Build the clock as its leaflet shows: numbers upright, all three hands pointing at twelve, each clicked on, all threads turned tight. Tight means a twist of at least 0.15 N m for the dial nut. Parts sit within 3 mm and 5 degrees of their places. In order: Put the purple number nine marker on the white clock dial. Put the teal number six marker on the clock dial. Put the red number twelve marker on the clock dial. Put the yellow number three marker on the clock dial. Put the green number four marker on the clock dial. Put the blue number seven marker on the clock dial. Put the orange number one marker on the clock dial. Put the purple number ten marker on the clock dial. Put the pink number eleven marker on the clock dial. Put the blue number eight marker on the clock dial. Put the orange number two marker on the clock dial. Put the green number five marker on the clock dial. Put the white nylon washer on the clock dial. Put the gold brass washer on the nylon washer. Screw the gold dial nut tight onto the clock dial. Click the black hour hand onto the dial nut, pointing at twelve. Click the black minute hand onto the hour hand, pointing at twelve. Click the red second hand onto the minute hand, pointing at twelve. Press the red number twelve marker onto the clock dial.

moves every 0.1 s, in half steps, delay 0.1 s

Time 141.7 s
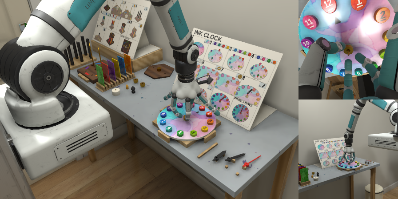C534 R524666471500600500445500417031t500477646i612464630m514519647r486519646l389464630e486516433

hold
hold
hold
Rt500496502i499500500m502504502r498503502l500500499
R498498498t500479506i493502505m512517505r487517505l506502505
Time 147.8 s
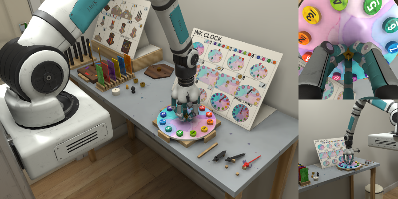C534 R524671471500600500456500590017t500483647i516494647m510513647r491513646l485495646e488520435

R500498498502604500500
R500498498500604500500
R498498498500606500500m492486491
R498498498500606500500
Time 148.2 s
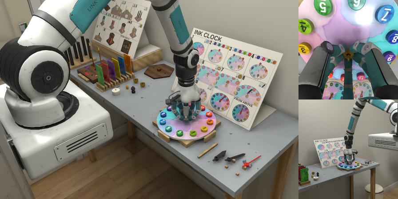C534 R524671471500600500532500595017t500483647i516495647m509513647r491513646l485494646e488520435

R500498498500604500500
R500498500500604500500
R500498500500604498500
R500498500500604498500
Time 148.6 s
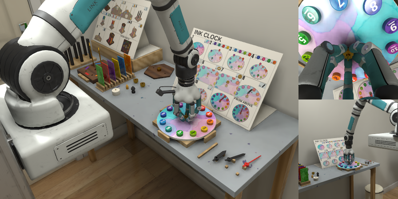C534 R524671471500600499589500545017t500483647i516495647m509513646r491513646l485494646e488520435

R500498500500604500500
R500498500502604500500
R500498500500604498500
R500498500500604498500
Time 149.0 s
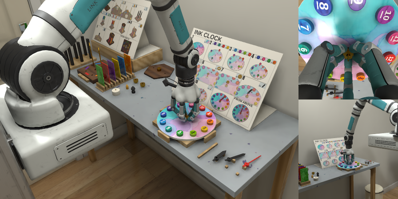C534 R524671471500600499595500469017t500483647i516495646m509514647r491513646l485495646e488520435

R500498500500604500500
R500498498502606500500i485506491m494485491l515505491
R500498498500606498500
R500498498500604500500
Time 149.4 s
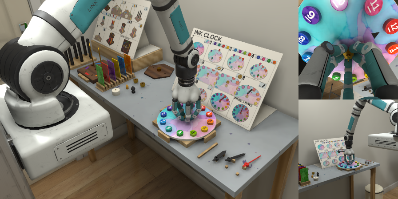C534 R524671471500600500545500411017t500483647i516495646m510514647r491513646l485495646e488520435

R500498498500604500500
R500498498500604500500
R500498498500604498500
R500498498500598498500
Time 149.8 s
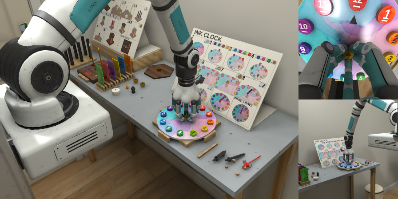C534 R524671471500600500469500405017t500483647i516495646m510514647r491513646l485495646e488520435

R500498498500562500500
hold
hold
hold
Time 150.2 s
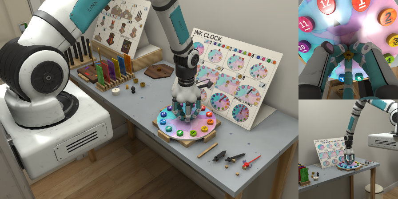C534 R524671471500600500445500417017t500483647i516495647m510514647r491513646l485495646e488520435

Rt500506497i492503496m496492496r504493496l507502496
Rt500499500i499500500m500499500r500499500l501500500
R500496498i501500500m500501500r500501500l499500500
Rt500499500m501500500r500501500
Ri501500499m501500499r500500499l499500499
Rt500499499m501500499r499500499
Rt500495499i505498499m503503499r497503499l495498499
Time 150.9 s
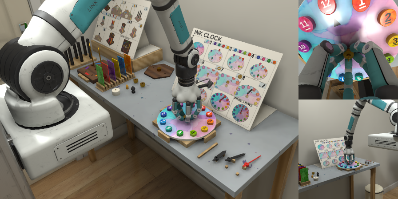C534 R524671471500600500445500416022t500481647i518495647m511516647r490515647l483495646e488520435

Rt500494500i505498500m504504499r496505499l495498500
Rt500496500m503504500r497504500
Rm501502501
hold
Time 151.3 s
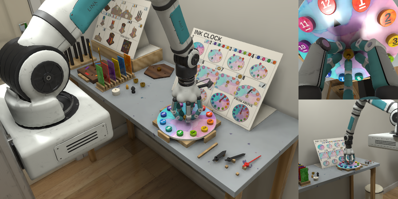C534 R524671471500600500445500416032t500477646i523493646m514520647r486519646l478493646e488520435

hold
R499498496500478500500
R500498498500436500500
R500498498500406500500
R500498498500396500500
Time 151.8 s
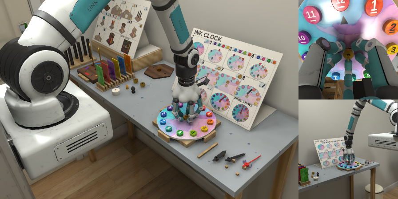C534 R524671471500600499483499401032t500477646i523493646m514519647r486519646l478493646e488520435

R498498498502396500500
R498498498502396500500
R500498498500396500500
R500498498500396500500
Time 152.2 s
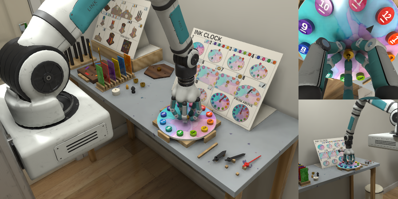C534 R524671472500600500557500418032t500477646i523493646m514519647r486519646l478493646e488520435

R500500498500396500500
R501498496500396500500
R498498498500396500500
R498498498500396500500
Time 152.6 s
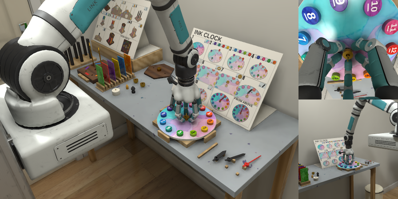C534 R524671472501600500598499482032t500477646i523493646m514519647r486519646l478493646e488520435

R500498498500396502500
R500498498500396502500
R500498498500396500500
R499498496500396500500
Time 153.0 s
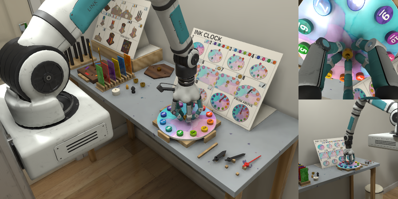C534 R524671472500600500582500557032t500477646i523493646m514519647r486519646l478493646e488520435

R498498498500396500500
R500498498502396500500
R500498498500394500500
R501498496500396500500
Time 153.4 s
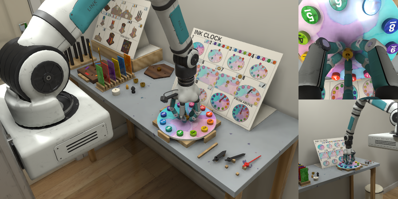C534 R524671471500600500518500598032t500477646i523493646m514519647r486519646l478493646e488520435

R498498498500396500500
R498498498500396500500
R500498498500396500500
R500498498500396500500
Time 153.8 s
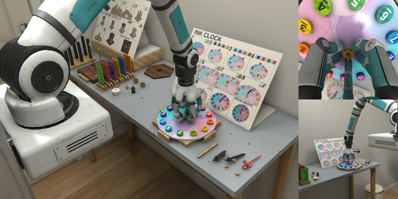C534 R524671472500600500444500583032t500477646i523493646m514519647r486519646l478493646e488520435

R500498498500396500500
R498500498500396500500
R498500498500418500500t500503500i497501500m497496499r501498500l503501500
R498498498500460500500t500507500i494502500m495493499r504495500l506502500
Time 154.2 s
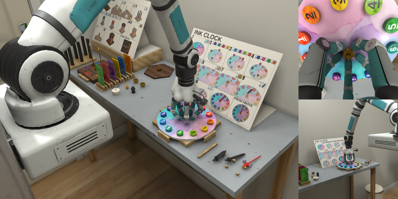C534 R524671472500600500403500525031t500477646i522493647m513519647r486519646l478493646e488520435

Rt500510500i490503500m494491499r506492500l509503500
R501498496t500505500i495502500m497496500r506492500l504502500
Rt500499500i500500499m501500500r503496500l505502500
Rt500503498i495501497m498496497r501498498l504501498
